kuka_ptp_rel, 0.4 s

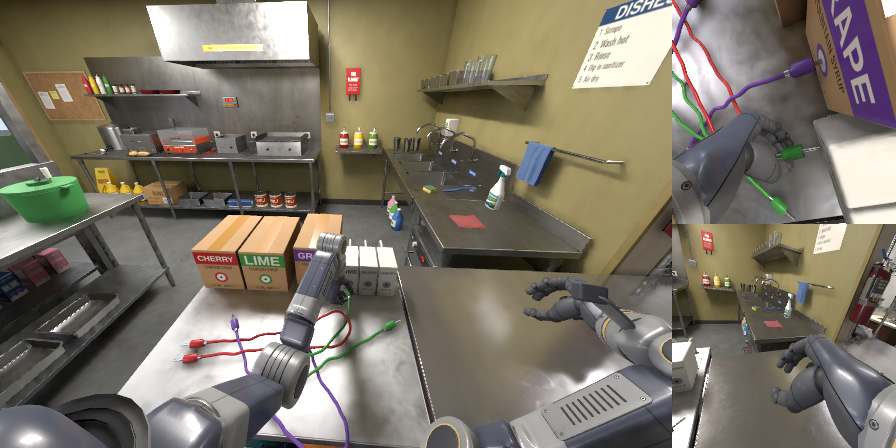R joints -23 51 50 115 -2 -94 -6, 559 -244 273, 47 38 -80, 87 -37 33, 30, tips 15 24 124, 23 69 126, 6 69 125, -10 40 66, -21 39 60. L joints 0 53 -1 57 4 -104 126, 642 173 67, 42 -54 -73, 38 -62 69, 13, tips 13 -33 124, 25 -61 126, 5 -60 125, -10 -43 56, -22 -42 51. Torso joints 640. Base. Camera 121 30 638, 82 29 -49, 33 -94 0

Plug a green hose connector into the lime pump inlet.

R: GRIP(29.8)
L: PTP_REL {A1 0.24, A2 1.81, A3 0.10, A4 -3.38, A5 -0.06, A6 1.55, A7 -0.45}
L: GRIP(0.0)
L: SET_thumb({thumb_x 0.5, thumb_y -1.8, thumb_z -1.2})
L: SET_middle({middle_x 0.0, middle_y 0.4, middle_z -1.1})
